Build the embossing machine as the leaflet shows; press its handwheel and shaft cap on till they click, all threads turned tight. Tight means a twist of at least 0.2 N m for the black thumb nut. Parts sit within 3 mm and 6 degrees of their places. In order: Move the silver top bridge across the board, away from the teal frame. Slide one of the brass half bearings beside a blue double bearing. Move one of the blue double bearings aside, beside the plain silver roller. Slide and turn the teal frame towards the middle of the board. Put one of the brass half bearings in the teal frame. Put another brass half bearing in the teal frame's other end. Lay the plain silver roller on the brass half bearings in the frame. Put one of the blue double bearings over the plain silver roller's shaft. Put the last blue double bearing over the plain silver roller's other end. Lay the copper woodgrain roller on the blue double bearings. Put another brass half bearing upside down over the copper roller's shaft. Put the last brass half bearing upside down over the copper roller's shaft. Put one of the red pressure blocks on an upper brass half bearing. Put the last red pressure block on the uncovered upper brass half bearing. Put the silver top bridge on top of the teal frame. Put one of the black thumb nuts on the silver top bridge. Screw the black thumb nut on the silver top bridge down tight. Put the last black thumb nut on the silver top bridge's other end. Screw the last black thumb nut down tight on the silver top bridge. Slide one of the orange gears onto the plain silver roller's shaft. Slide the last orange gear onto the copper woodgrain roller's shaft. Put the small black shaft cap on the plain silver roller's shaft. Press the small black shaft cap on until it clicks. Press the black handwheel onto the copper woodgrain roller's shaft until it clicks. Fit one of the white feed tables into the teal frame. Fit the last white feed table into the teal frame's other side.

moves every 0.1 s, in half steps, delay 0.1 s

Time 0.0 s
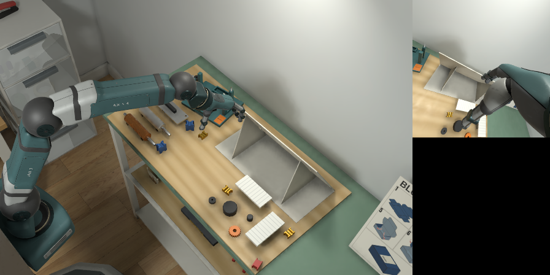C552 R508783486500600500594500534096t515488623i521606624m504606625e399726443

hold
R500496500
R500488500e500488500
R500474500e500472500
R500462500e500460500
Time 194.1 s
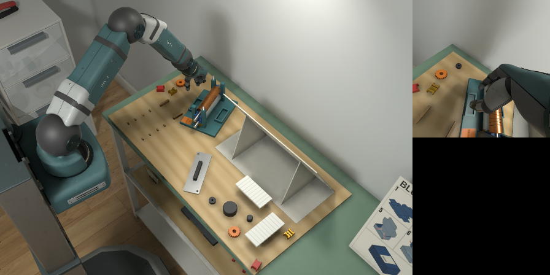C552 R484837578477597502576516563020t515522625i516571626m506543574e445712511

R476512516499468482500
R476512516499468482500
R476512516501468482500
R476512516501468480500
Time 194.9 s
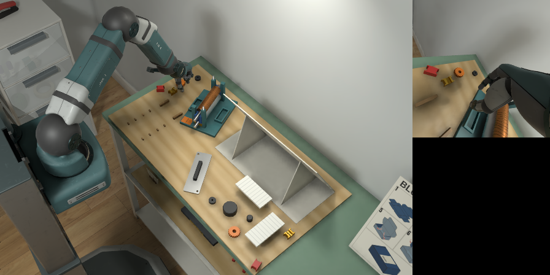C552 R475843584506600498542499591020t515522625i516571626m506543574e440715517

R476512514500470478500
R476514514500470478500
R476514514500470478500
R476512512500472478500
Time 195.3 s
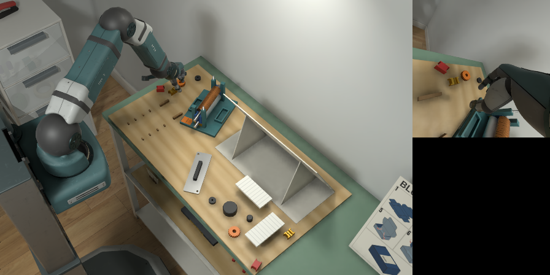C552 R471845587523597501520494598020t515522625i516571626m506543574e438718519

R474514512500472478500
R476514512500472476500
R476514514500472476500
R476514512500472476500
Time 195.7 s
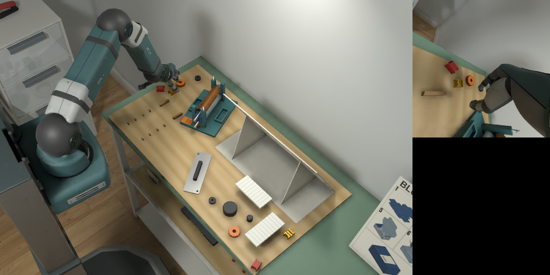C552 R467848590538592507499493600020t515522625i516571626m506543574e435721522

R476516512502474475500
R476514512502474475500
R476514512502474475500
R478514512500476476500
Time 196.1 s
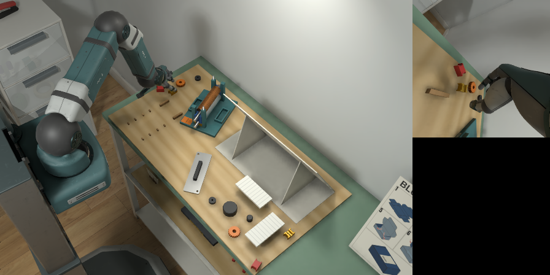C552 R462851593552584516478495597020t515522625i516571626m506543574e432725525

R480514512500478476500
R483512509501480480500
R485510507501484484500
R490506504503492491500
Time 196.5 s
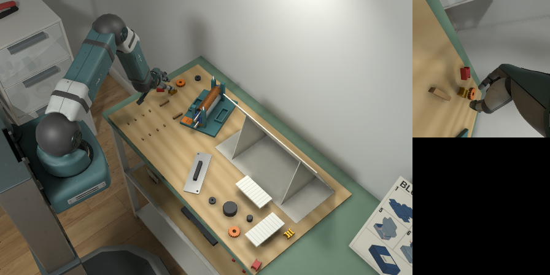C552 R459853596562574525463500593020t515522625i516571626m506543574e429729527

hold
R500500500500500500500
hold
hold
R504512501
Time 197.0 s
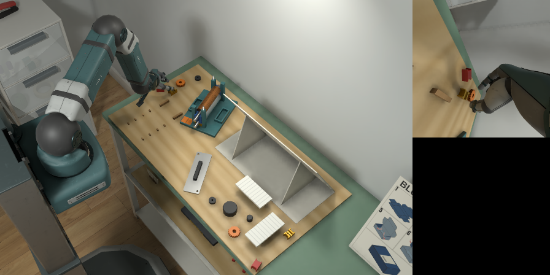C552 R458854596563573527461500592020t515522625i516571626m506543574e429730528

R511526502
R515536504500502500500
R515536504500502500500
R512532502500502500500
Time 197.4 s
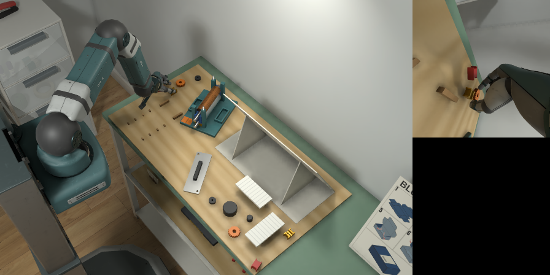C552 R460859597564573526462500592020t515522625i516571626m506543574e430735528

R509524503
R504512501
hold
hold
